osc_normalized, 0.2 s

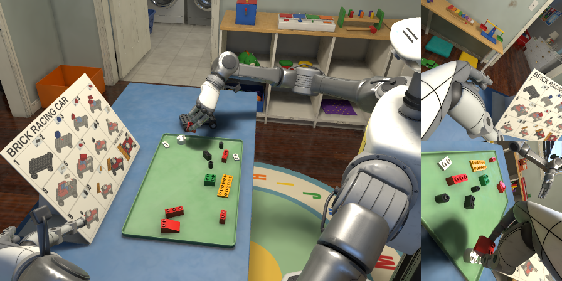R 666 -51 840, 50 30 -81, -51 86 1, 14, tips 15 29 134, 16 72 135, 7 49 68, -11 47 60. L 537 578 995, 47 -79 -40, -77 -59 26, 104, tips 9 10 133, 25 -112 135, 6 -113 135, -11 -113 131. Camera 88 778 1459, 43 -71 -56, -85 -53 2

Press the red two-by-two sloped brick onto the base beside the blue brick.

[0.078, -0.334, 0.022, -0.056, 0.081, 0.190, 1.00, 0.000, 0.000, 0.000, 0.000, 0.000, 0.000, 0.000, 0.000, 0.000, 0.000, 0.000, 0.000, 0.000, 0.000, 0.000, 0.000, 0.000, 0.000, -1.00, 0.000, 0.000, 0.000, 0.000, 0.000, 0.000, 0.000, 0.000, 0.000, 0.000, 0.000, 0.000]
